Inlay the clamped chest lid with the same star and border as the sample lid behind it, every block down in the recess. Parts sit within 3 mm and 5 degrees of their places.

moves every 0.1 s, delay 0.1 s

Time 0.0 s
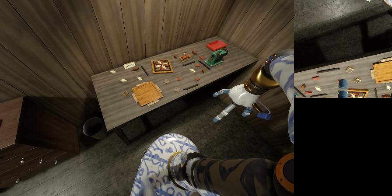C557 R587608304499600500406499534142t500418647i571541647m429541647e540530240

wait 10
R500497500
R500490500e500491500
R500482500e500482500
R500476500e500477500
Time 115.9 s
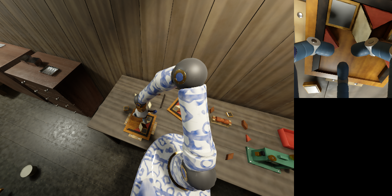C557 R488687327500600500452500412027t500478633i519511633m481511633e530558307

R502504509500490500500
hold
R500500500
R500500500500500500500
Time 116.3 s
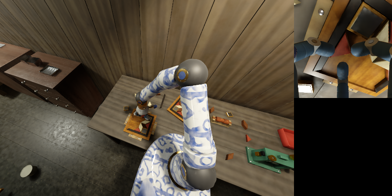C557 R489688330500600500464500407027t500478633i519511633m481511633e532559309

hold
hold
R499503499
R498507500
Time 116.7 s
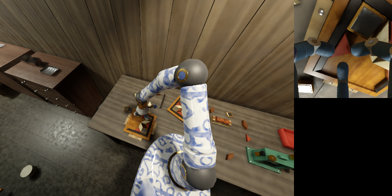C557 R489688330500600500464500407027t500478633i519511633m481511633e532560309

R498509500
R499507500
R500505500
R500503500
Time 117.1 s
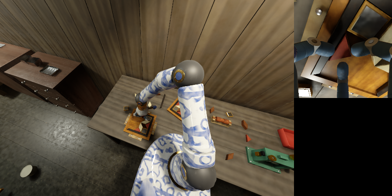C557 R488692330500600500464500407027t500478633i519511633m481511633e530562310

hold
hold
Rt500503500i497499500m503499500
Rt500505500i496497500m504498500
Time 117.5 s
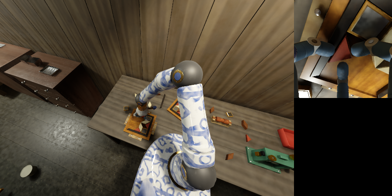C557 R488692330500600500464500407026t500479633i518511633m481510633e530562310

Rt500505500i496497500m505498500
Rt500499500i499499500m501500500
Rt500501499i497498498m503498498
hold
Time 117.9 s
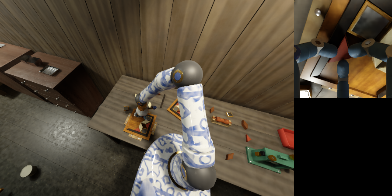C557 R488692330500600500464500407019t500482632i515508633m485509632e530562310

hold
Rt500502499
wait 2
R501499500500499500500
R502499500
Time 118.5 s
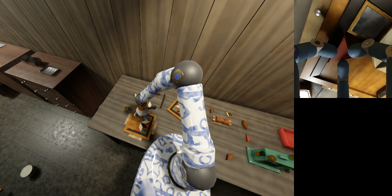C557 R488692330500600500464500407019t500482632i515508632m485509632e530562310

R503500500500499500500
hold
hold
hold
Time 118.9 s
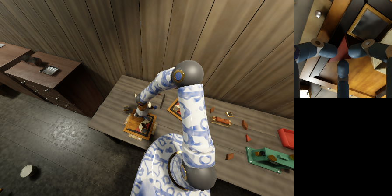C557 R489692330500600500466500406019t500482632i515509632m485509632e530562310

Rt500501499i499499499m501499499
Rt500499500i500499500m501500500
Ri501500500m499500500
Rt500498500i502501500m498501500
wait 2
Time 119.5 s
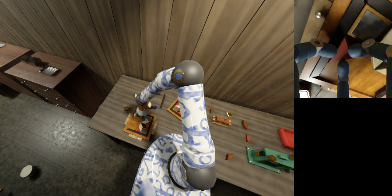C557 R489692330500600500466500406022t500481632i516509632m484510632e530562310

R500497500i501501500
R500492500
R503487502500502500500t500495500i504502500m496502500
R509482507500506500500t500495501i504502500
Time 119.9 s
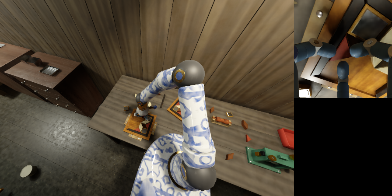C557 R489690330500600500465500406024t500480632i517510632m483510632e532560309

R518483516500516500500
R529490524500528500500
R533496529500536501500
R532499528500539501500
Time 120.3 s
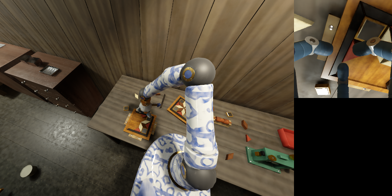C557 R498685338500600500439500421032t500476633i521512633m479512632e539557308

R530500526500540500500
R529501524500541500500
R528501524500540500500
R529502525501540500500
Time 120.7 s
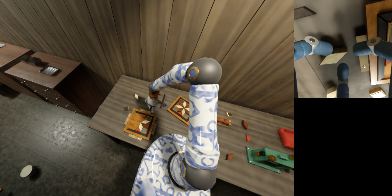C557 R511685349499600500405499469033t500475633i521512633m479512632e542559309

R530502526501538499500
R531503527500535500500
R527506524500528500500
R521510518501519500500
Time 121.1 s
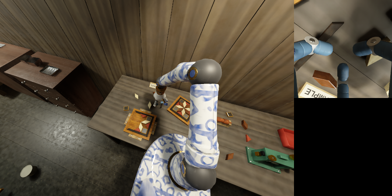C557 R523686361500600499402500522033t500475633i521512633m479512632e545563312

R513509510501510499500
R506504505500504500500
R501501501500501500500
hold
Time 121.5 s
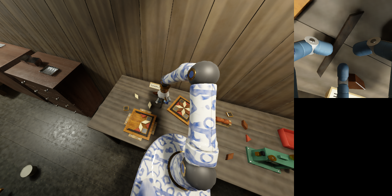C557 R528689365500600499406500535033t500475633i521512633m479512632e546565314

hold
R503505504
R505511508
R505514509
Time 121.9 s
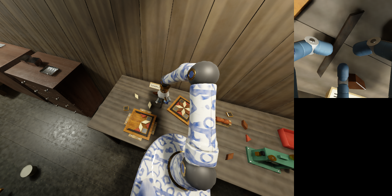C557 R529691366500600500406500535033t500475633i521512633m479512632e546567316

R504514507
R503510504
R501506502
R500503500
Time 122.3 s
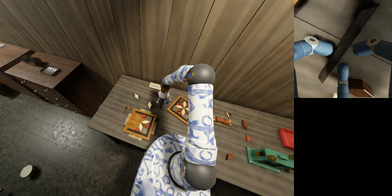C557 R530696368500600500406500535033t500475633i521512633m479512632e547571318

hold
hold
Rt500504500i498499500m502499500
Rt500510500i493496500m507496500
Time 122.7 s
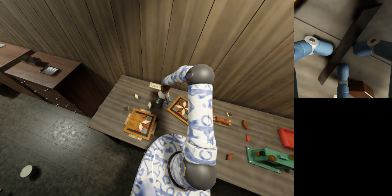C557 R530696368500600500406500535032t500476633i520512633m479512632e547571318

Rt500504500i497498500m503498500
Rt500501498i497498498m503498498
Rt500501498i498498498m502499498
Rt500502499
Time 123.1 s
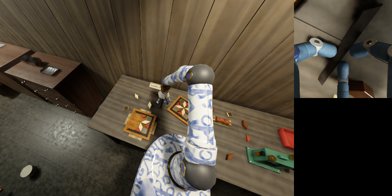C557 R530696368500600500406500535021t500481631i516509631m484509631e547571318

Ri498499500m502499500
Rt500498501i501501501m502499501
Rm502498502
Rm503498501
Rt500501500m499500500
Rt500503499i497498499m502499498
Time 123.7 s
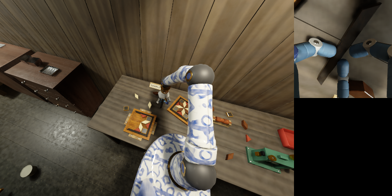C557 R530696368500600500406500535020t500480632i516509632m487508633e547571318

hold
hold
R500499500
R500497500
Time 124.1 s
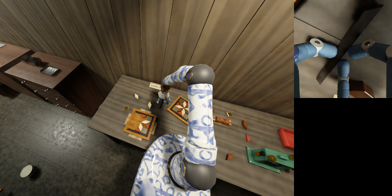C557 R530696368500600500406500535017t500482632i514509631m488508632e547571318

R500494500
R500489500
R500486500
R500490500
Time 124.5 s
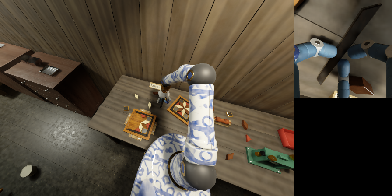C557 R530692368500600500406500535017t500482632i514508631m488508631e547569316

R500496500t500502499m500498500
hold
hold
R497487498
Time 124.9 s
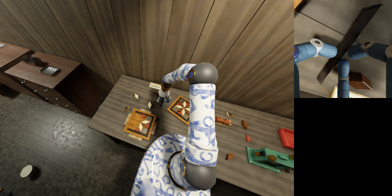C557 R530691368500600500406500535017t500482632i514508631m488508632e547568316

R492475494
R478473484500499500500
R463479474
R452488468
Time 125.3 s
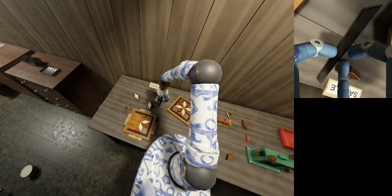C557 R521681362500600500406500534017t500482632i514508631m488508632e543560310

R448496464
R447501463
R447501463500499500500
R446501463
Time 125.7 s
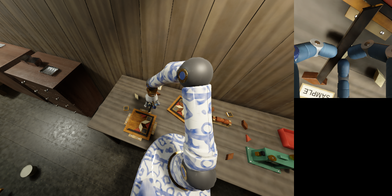C557 R499681347501600500406500534017t500482632i514508631m488508632e529555304

R447501464
R447501464499499501500
R448502464
R453506467
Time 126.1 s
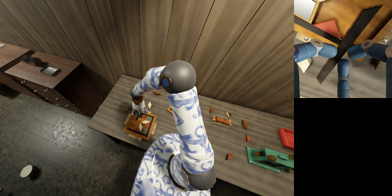C557 R477681331500600500405500533017t500482632i514508631m488508632e515555299

R460512472
R474517482
R487519491
R496512497
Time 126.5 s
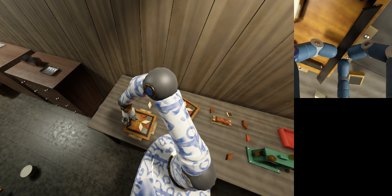C557 R465688323501600500405501533017t500482632i514508631m488508632e505559298

hold
R501500500
hold
hold
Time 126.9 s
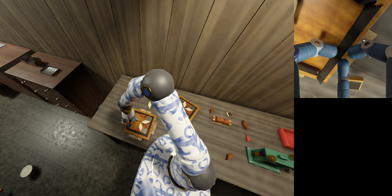C557 R465689323500600500405500533017t500482632i514508631m488508632e505560298

Rt500503498i501499500
R501500499
R501501497
R501501496499500501500
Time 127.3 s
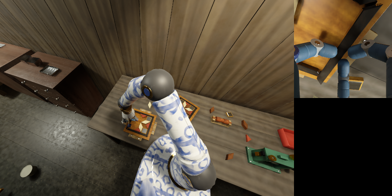C557 R465689322500600500405500533017t500482632i514509631m488508632e505560298

R501501497
R501502500498500501500
R501505501496500501500
R501505502495500501500
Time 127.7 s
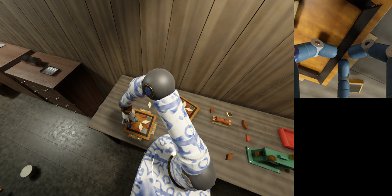C557 R465691321499600496405500533017t500482632i514509632m488508632e506561300

R501503505
R501503504501499500500
R500504501505500499500
R499504500505500498500
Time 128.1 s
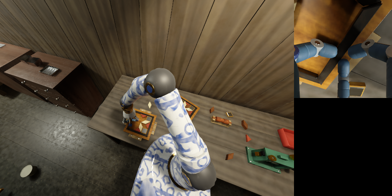C557 R465692323499600497405500532017t500482632i514508632m488508632e506562301

R498503499503500499500
R499502500502500500500
R500500500501500500500
hold
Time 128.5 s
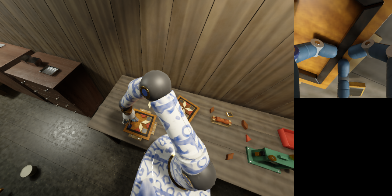C557 R465693323500600500405500532017t500482632i514509632m488508632e503562299

hold
Rt500502499i500499500
Rt500501500m500499500
Rt500499500i501500500m499500500
R500495500t500498500i501501500m499501500
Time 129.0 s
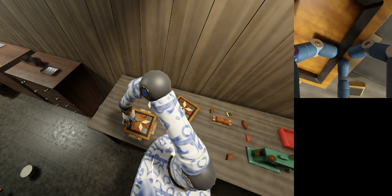C557 R465693323500600500405500532017t500482632i514509632m488508632e503562299

R501489500t500500499
R508482500t500497500i504502500m495503500
R518478501500501500500t500495500i505503500m493503500
R538482504500504500500i505502501
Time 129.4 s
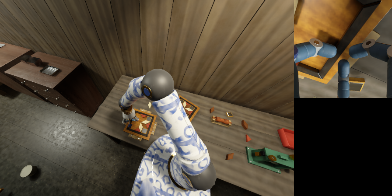C557 R467688323500600500405500533023t500480632i517510632m485510632e508557297

R556489506500506500500
R566493506499507499500
R568495505499508499500
R568496504500509500500
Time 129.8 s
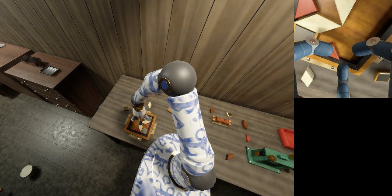C557 R490683325500600500409500541031t500476632i520511632m480512632e523550296

R568496504500509500500
R568495503500510499500
R568495502499510499500
R568495500500511499500
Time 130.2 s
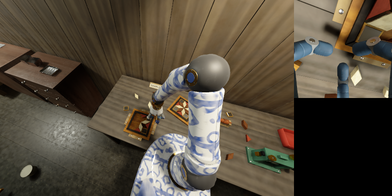C557 R519681327499600500415499553031t500476632i520511632m480512632e539545294

R569496499500511499500
R568496498500512499500
R568496496499512499500
R568495494499512499500
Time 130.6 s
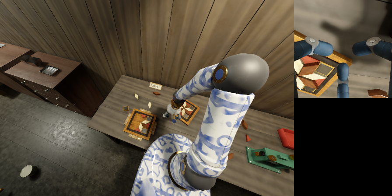C557 R548680326499600500425499567031t500476632i520511632m480512632e555544290

R568495492500513499500
R567495490500513499500
R567495489500513499500
R567495487500512499500
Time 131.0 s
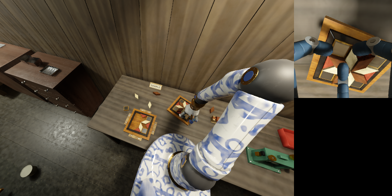C557 R576677323500600500439500579031t500476632i520511632m480512632e569544283

R566496485500512499500
R566496483500512499500
R566496482500512499500
R565496481500512500500
